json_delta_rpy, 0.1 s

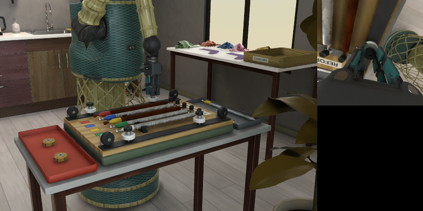R 561 -125 123, 1 1 -100, -100 5 -1, 28. Base. Camera 1875 -1136 556, -75 60 -29, 62 78 -1

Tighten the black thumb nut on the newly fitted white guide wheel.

{"arm": {"grip": 0.00}}
